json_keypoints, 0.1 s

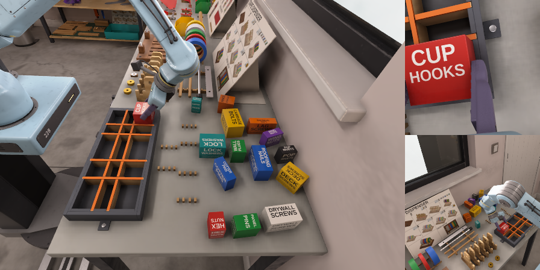R 486 44 74, -61 0 -79, 0 100 0, 61. Base. Camera 630 -509 510, 5 69 -73, 100 -2 6
{"arm": {"points": [559.2, 44.1, 168.9, 485.7, 3.7, 74.0, 485.4, 84.8, 74.4]}, "base": [0.0, 0.0, 0.000]}

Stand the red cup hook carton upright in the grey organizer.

{"arm": {"points": [559.3, 44.4, 163.8, 485.7, 10.8, 69.1, 485.4, 77.8, 69.2]}}
